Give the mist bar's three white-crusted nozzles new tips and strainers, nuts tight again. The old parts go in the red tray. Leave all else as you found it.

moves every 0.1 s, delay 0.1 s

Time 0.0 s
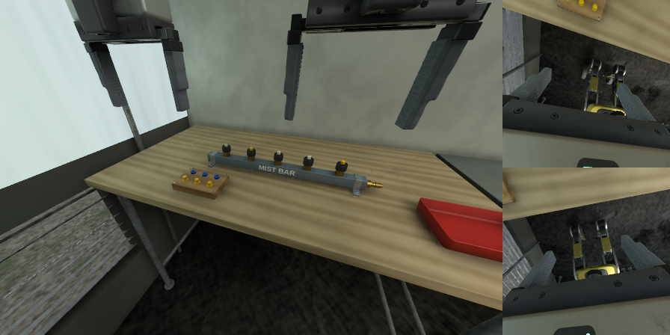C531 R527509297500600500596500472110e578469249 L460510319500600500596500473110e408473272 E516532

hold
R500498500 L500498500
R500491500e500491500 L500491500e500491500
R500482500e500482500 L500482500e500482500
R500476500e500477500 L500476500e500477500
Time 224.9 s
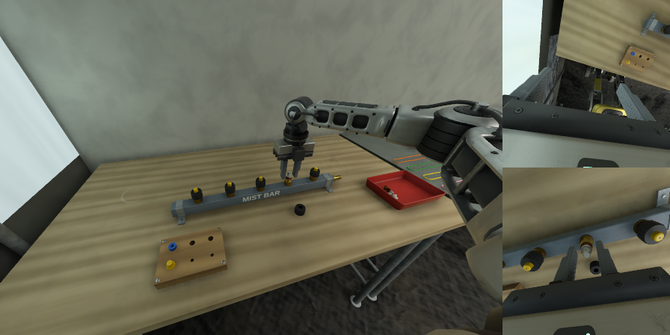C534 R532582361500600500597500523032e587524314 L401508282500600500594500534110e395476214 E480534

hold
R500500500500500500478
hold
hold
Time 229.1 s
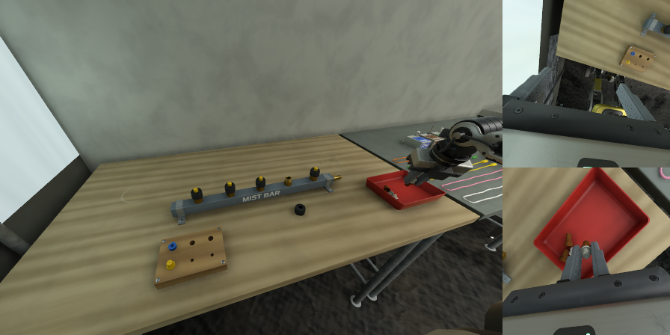C534 R630585356512593535594500467017e624533264 L401508282500600500594500534110e395476214 E480534

R499524501
R500515499
hold
hold
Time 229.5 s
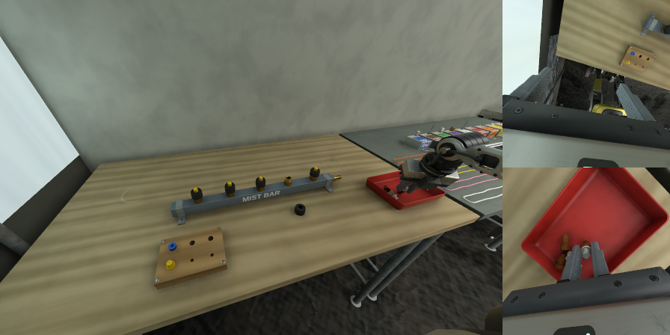C534 R630592356512593535595500467017e624532265 L401508282500600500594500534110e395476214 E480534

hold
R500500500500500500512
hold
hold
hold
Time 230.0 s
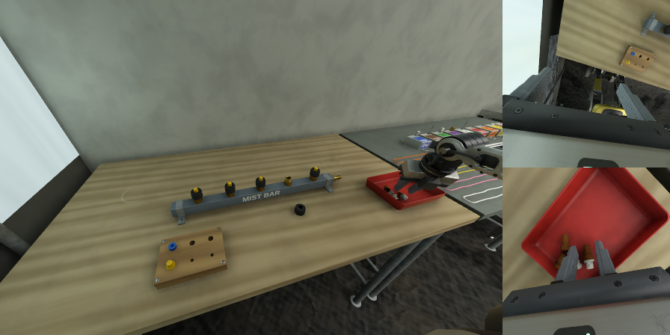C534 R630592356512593535595500467029e624532265 L401508282500600500594500534110e395476214 E480534

R500496500
R500490500
R500484500500499500500
R500480500500498500500
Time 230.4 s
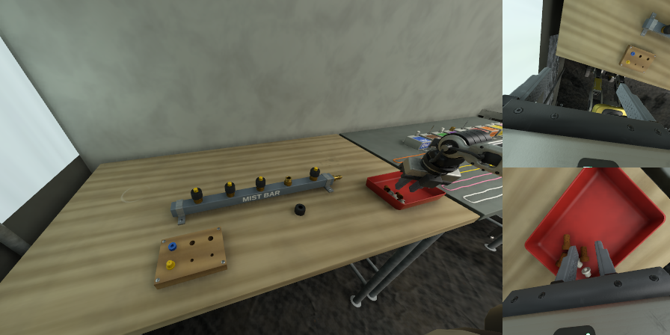C534 R630588356512593535595500468029e624532265 L401508282500600500594500534110e395476214 E480534

R492479498499497500497
R479480493498496501500
R465486488497496501500e500504496
R455494485497495501500e501505494
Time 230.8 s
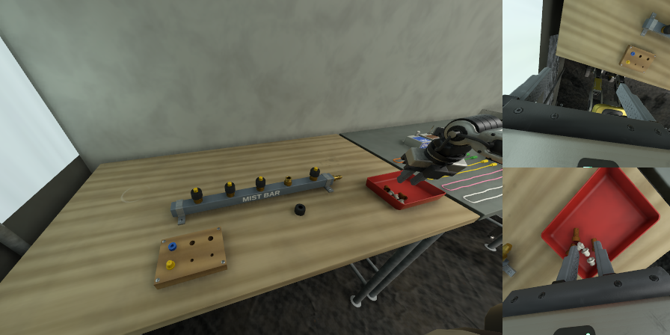C534 R622580353509594533596500473026e624533263 L401508282500600500594500534110e395476214 E480534

R450500483497495501500
R448502481497495501500
R447502482497495501500
R447502482496495501500
